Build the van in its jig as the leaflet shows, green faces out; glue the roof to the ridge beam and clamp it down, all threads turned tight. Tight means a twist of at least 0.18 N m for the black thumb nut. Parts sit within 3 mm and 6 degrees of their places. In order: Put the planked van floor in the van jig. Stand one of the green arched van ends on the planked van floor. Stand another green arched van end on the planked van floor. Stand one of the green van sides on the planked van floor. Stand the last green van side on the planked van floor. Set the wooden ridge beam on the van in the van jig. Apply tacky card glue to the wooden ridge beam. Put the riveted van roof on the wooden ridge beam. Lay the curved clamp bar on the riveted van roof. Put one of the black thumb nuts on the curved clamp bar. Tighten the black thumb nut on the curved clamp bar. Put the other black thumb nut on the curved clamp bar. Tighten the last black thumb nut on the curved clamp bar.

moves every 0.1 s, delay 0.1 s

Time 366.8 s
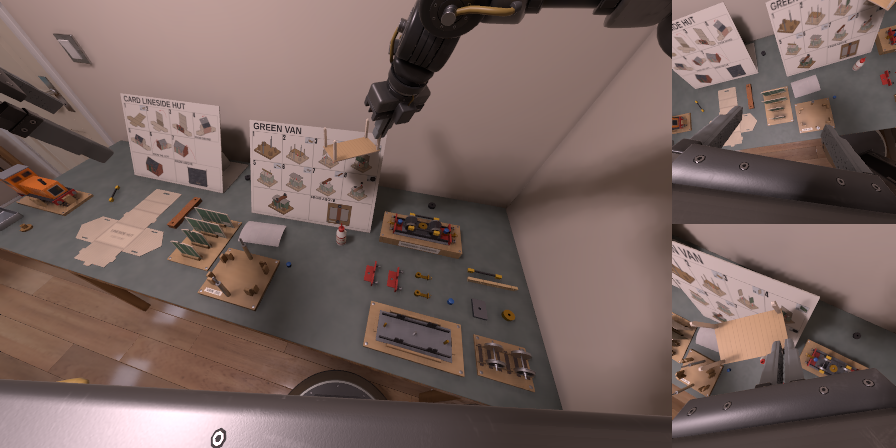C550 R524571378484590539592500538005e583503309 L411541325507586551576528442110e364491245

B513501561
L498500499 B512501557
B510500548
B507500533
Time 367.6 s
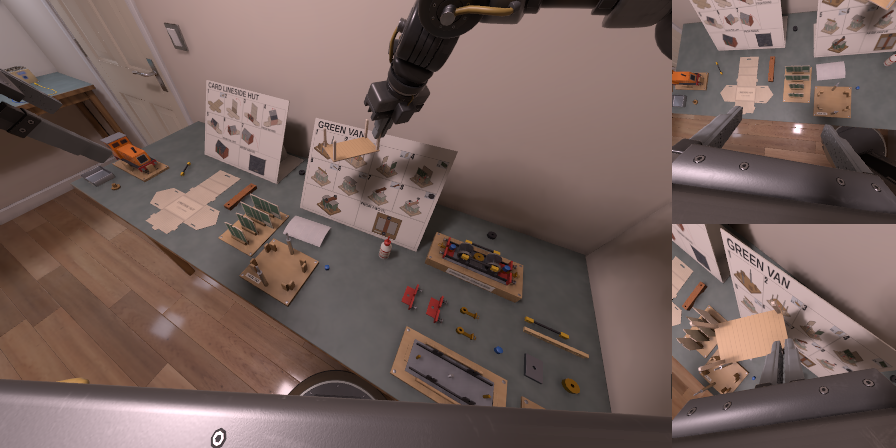C550 R524572378483591539592500538005e583503310 L411541325507586551576528442110e364491243

L497500499 B500500555
R495499499 B500500563
B500500563
B500500556
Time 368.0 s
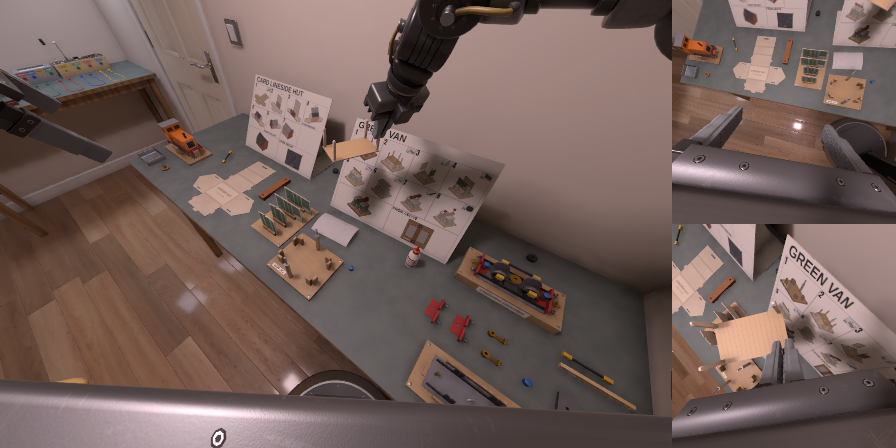C550 R524572378484591539592500538005e585503309 L411542325507586551576528442110e365491245

B500500544
B500500529
R502500501 L502500501 B500500512
R503500501
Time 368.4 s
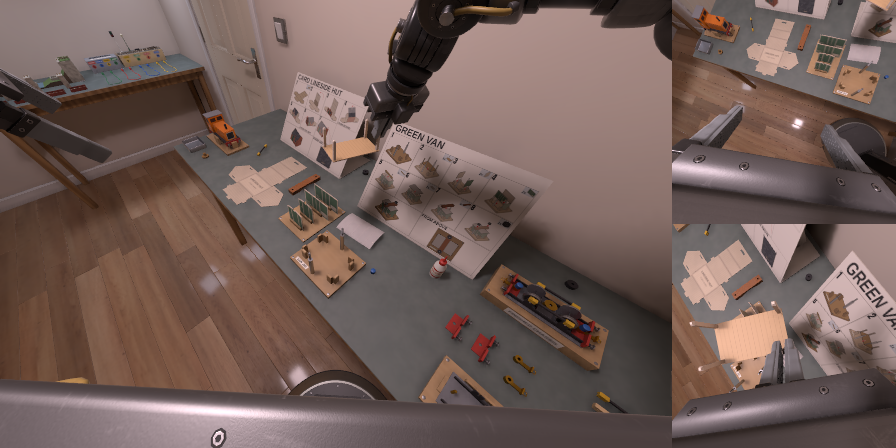C550 R524571378484591539592500538005e582503311 L411541325508586551576528442110e365491243

L502500501
hold
hold
hold
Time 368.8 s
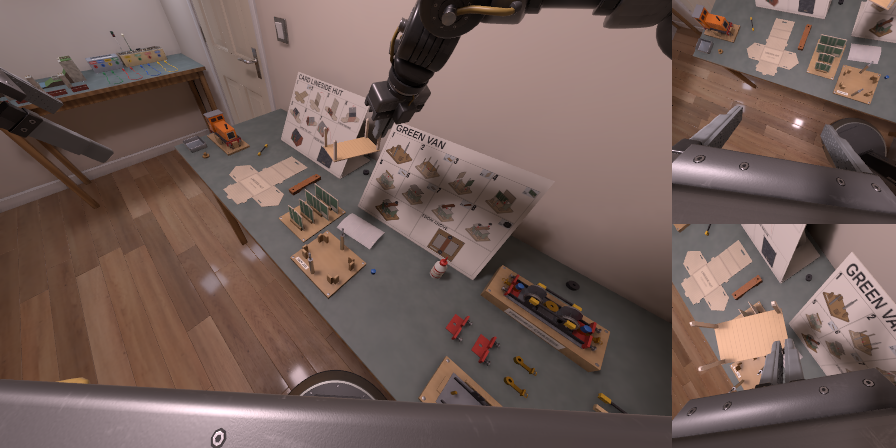C550 R524572378483591539592500538005e582503311 L411541325507586551576528442110e364491242

hold
hold
hold
R493506495500490500500
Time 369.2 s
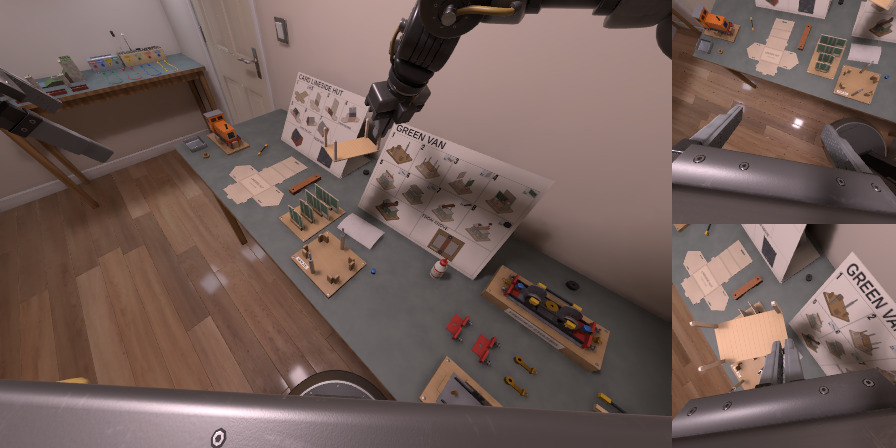C550 R524572378484591539592500538005e582503311 L411542325507586551576528442110e365491243

R484513490500478500500
R476520485500467500500
R471523482500460501500
R469525480500457501500
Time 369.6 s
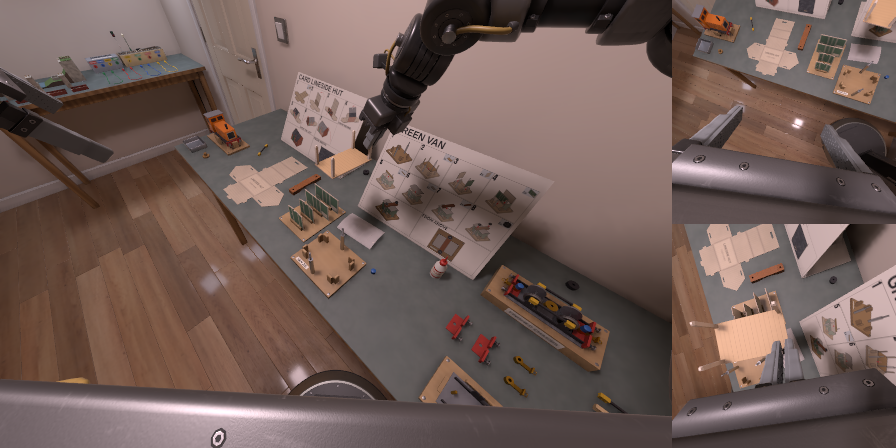C550 R517577374472591531574500567005e584506313 L411542325507586551576528442110e365491243

R470525479500456500500
R469526478500456500500
R470526478500456501500
R471526478500456501500
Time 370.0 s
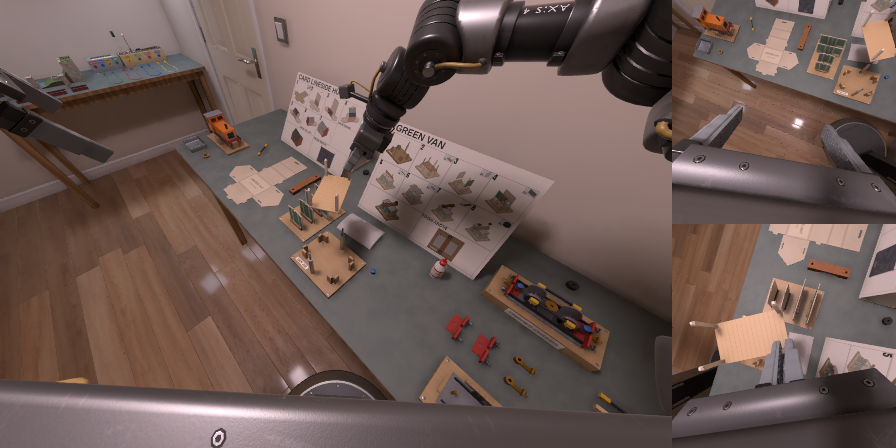C550 R504588365459591509521500598005e582513317 L411541325507586551576528442110e364491243

R472525478500456500500
R473525478500456500500
R474525479500457500500
R479521483500464500500
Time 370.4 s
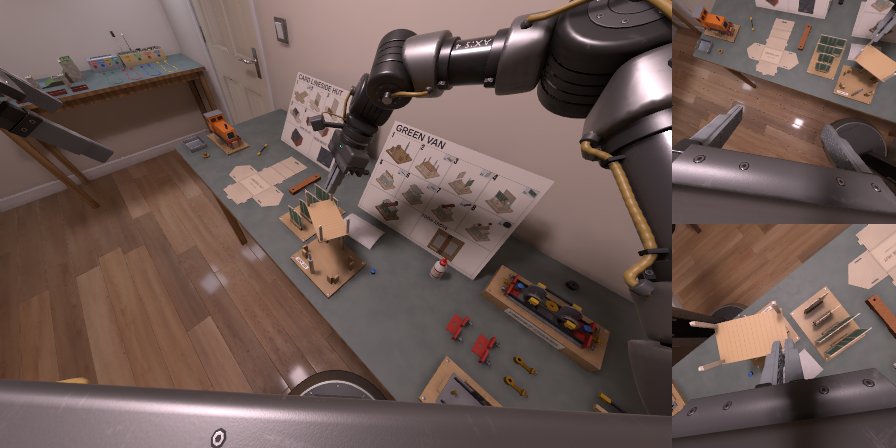C550 R493598356461590483460500592005e568518321 L411541325507586551576528442110e364490242

R485515488500474500500
R492508493500485500500
R497504496500492500500
R500501499
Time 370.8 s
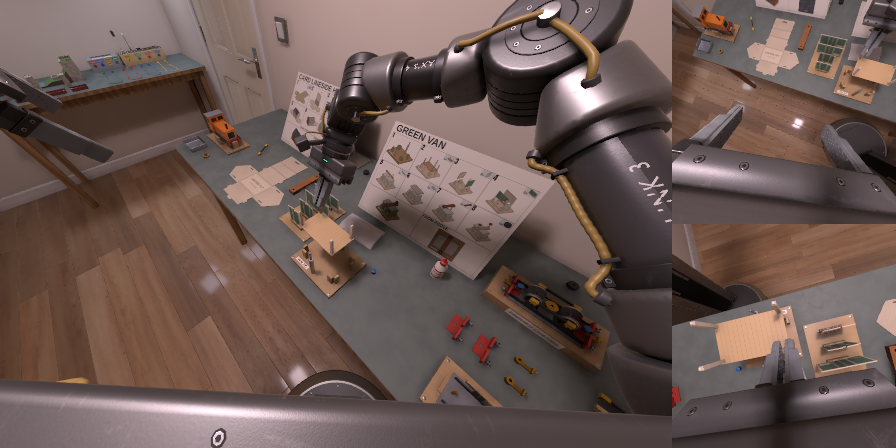C550 R488604352469590471432501574005e553520321 L411542325507586551576528442110e365490242

hold
hold
hold
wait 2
R500513499502500499500
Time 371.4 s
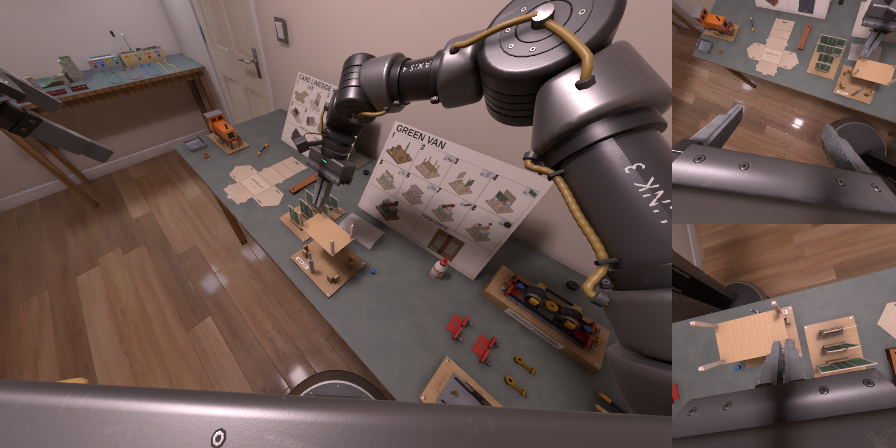C550 R487604352469590470431501573005e552521321 L411542325507586551576528442110e365491243

R500527499503500497500
R500535498504500496500
R500534499504500496500
R500532499504500496500
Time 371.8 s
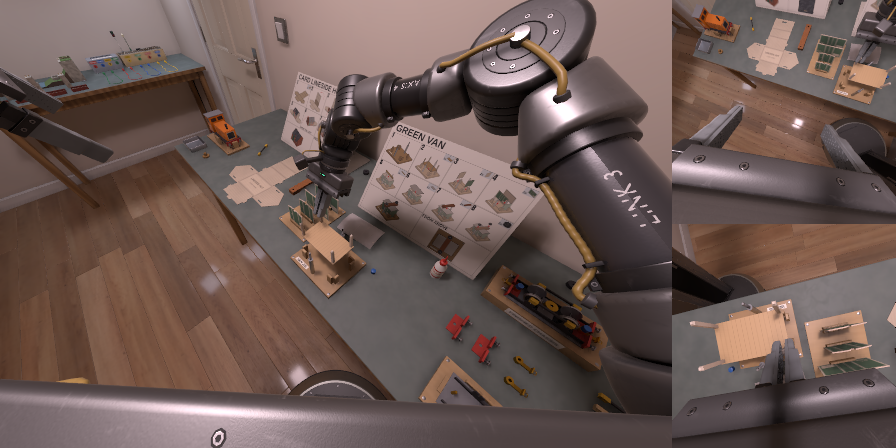C550 R487615351473593474431500573005e550524322 L411542325507586551576528442110e365491242

R500528498504501497500
R500518499
R500510499501500499500
hold
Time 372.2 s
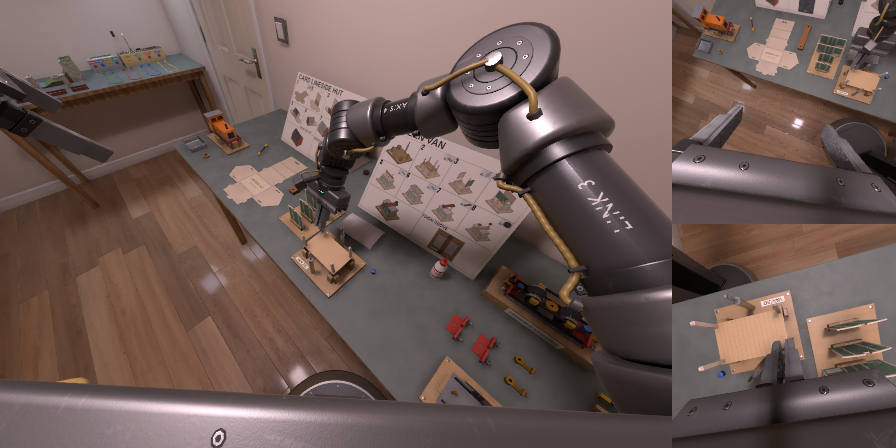C550 R487625351476595478432499573005e548529323 L411542325507586551576528442110e365491243

R500501500
hold
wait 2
R500503500
R500506500
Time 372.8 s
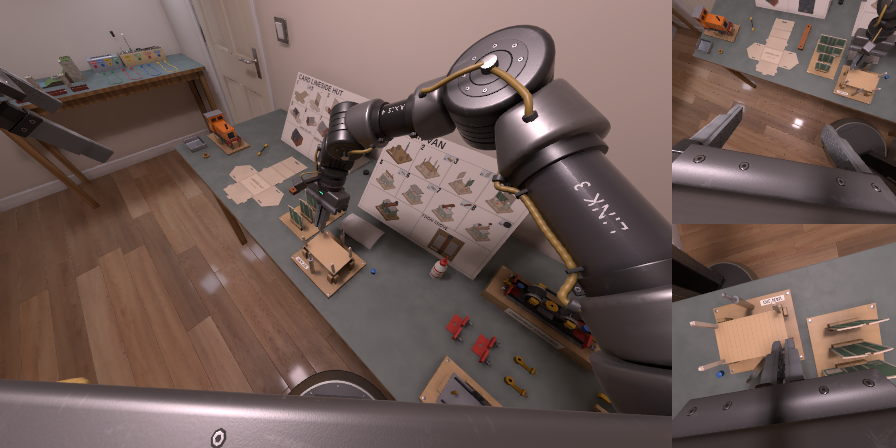C550 R487625351477595478432500573005e547530323 L411542325507586551576528442110e365491243

R501508500
R501508500
R500506500
R499503500
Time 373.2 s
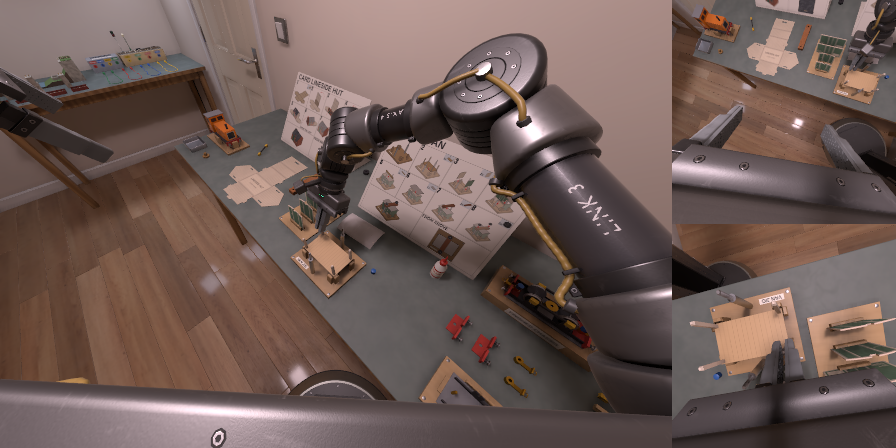C550 R487628351477595478432500573005e547532324 L411542325507586551576528442110e365491243

R501503501496500504500
R503506502492500508500
R503515502493500507500
R501520501497500504500
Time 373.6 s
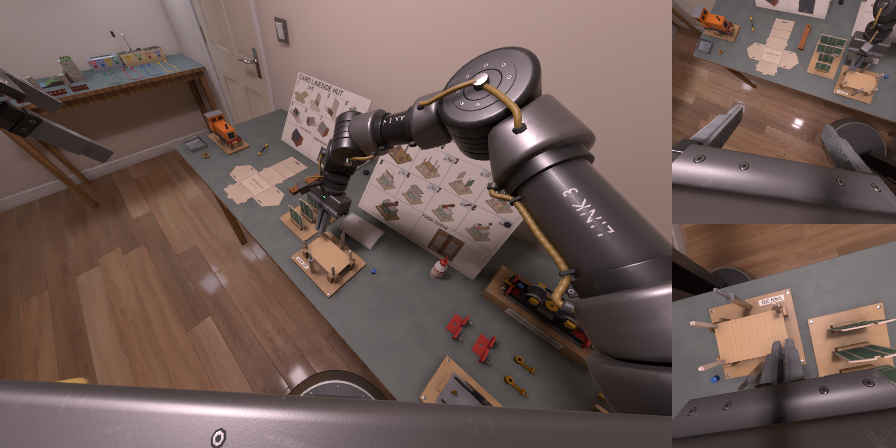C550 R488630351472592473432500573005e549536325 L411542325507586551576528442110e365491243

R500518500
R500510500
R500504500
hold
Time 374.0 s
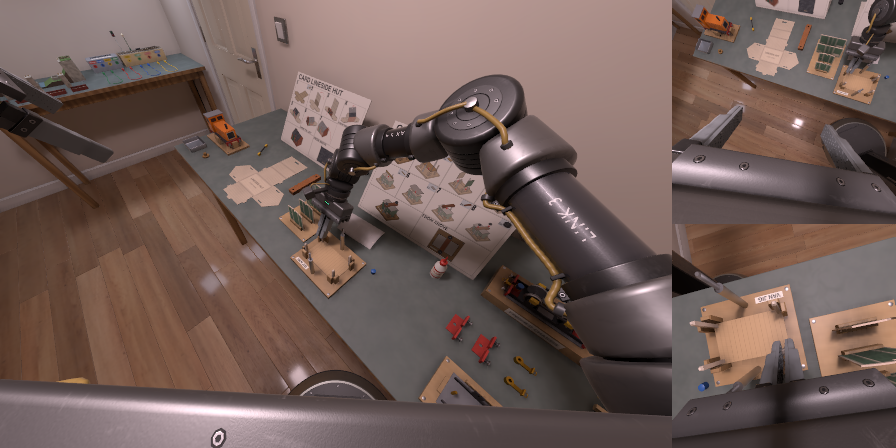C550 R488637351469590471432500573005e550542326 L411542325507586551576528442110e365491242

hold
hold
hold
R500501499500500499513
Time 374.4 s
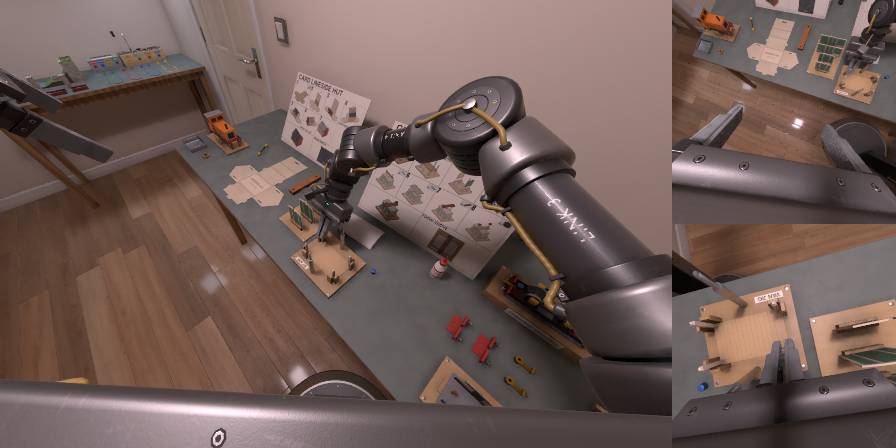C550 R488637352469590471432500573005e549542326 L411542325507586551576528442110e365491243

hold
R500501500500500500500
R500500500
R500495500
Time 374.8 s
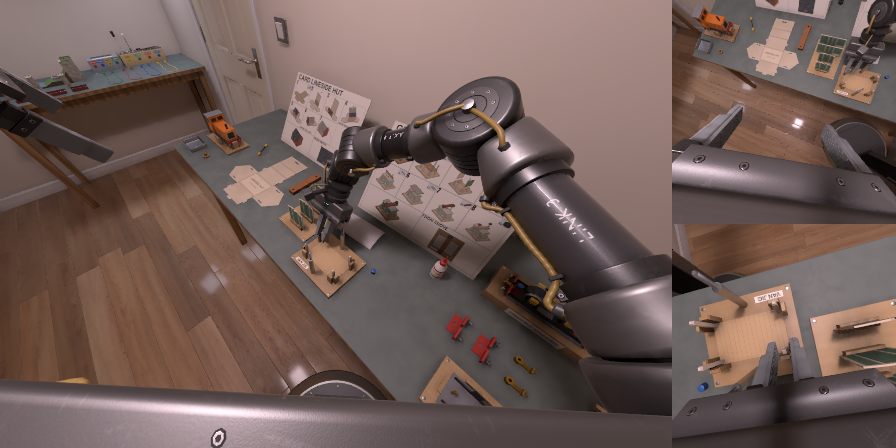C550 R488637351469591471432500573018e549542326 L411542325507586551576528442110e365491243

R500487500
R498478502500504501506
R493470505499512502500
R487471509497521504500
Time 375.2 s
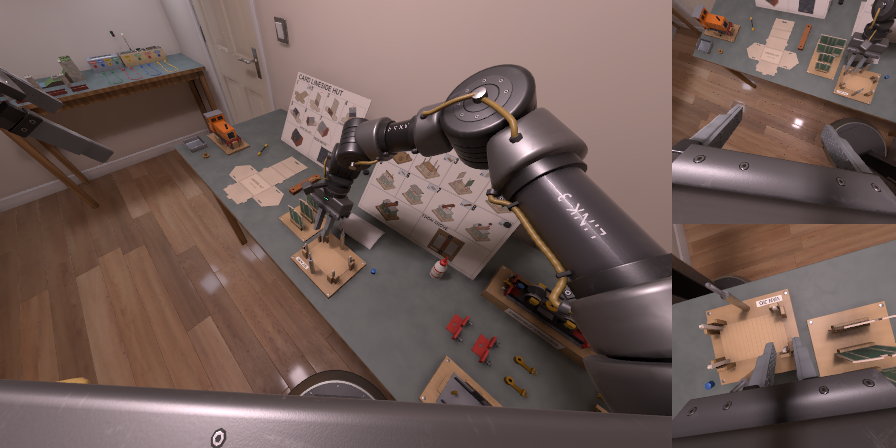C550 R487631352467590472435500576024e551539326 L411542325507586551576528442110e365491243

R482478514496530506500
R479487517497536507500e528517505
R478493519498537508500e527521505
R479496520499537509500e521520503
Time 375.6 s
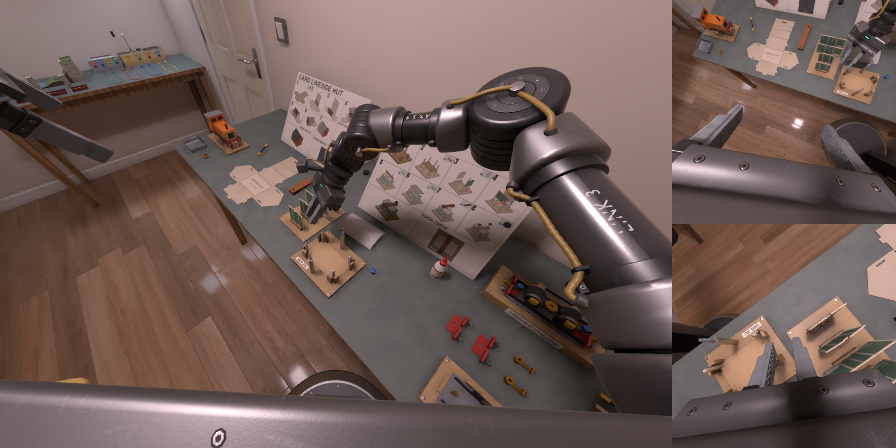C550 R479623358451586486473500596024e559540327 L411542325507586551576528442110e364491243

R480497519500537509500e516519502
R481498519501536508500e510517501
R482498519502535508500
R482500520503535508500
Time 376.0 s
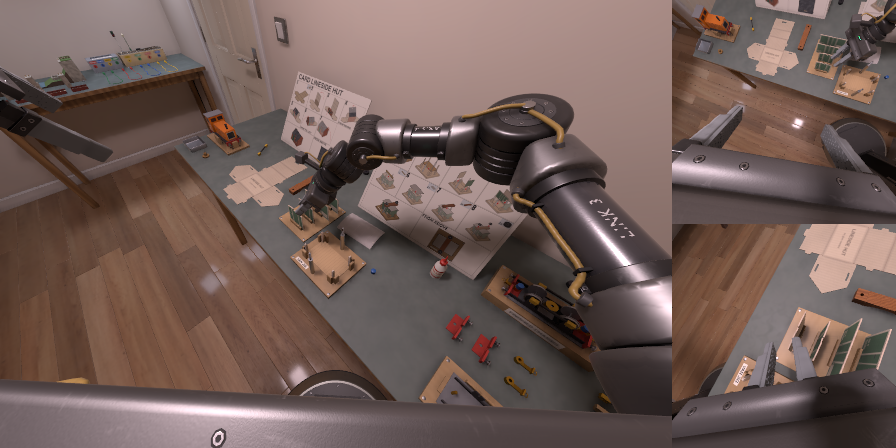C550 R471621366441580515524499597024e566546328 L411541325507586551576528442110e365490243

R483500519504534507500
R486502516504531506500
R490501513504525505500
R494501509503516503500
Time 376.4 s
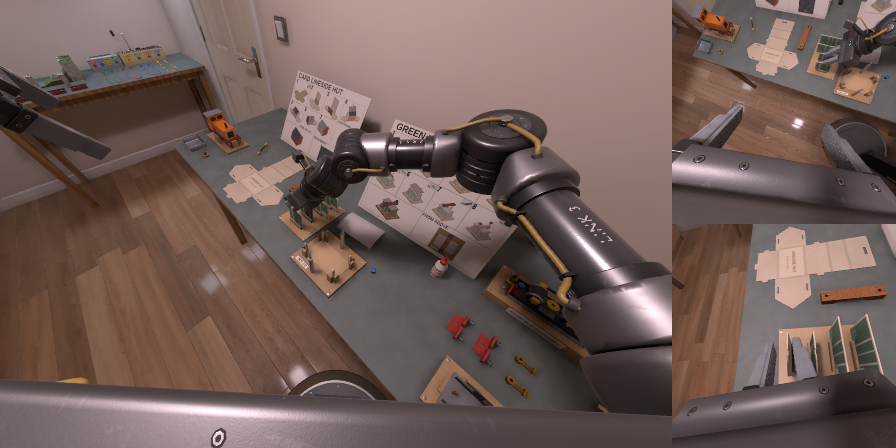C550 R465621374449572547567500574024e559553328 L411540325507586551576528442110e365490242

R497501505502509501500
hold
hold
hold
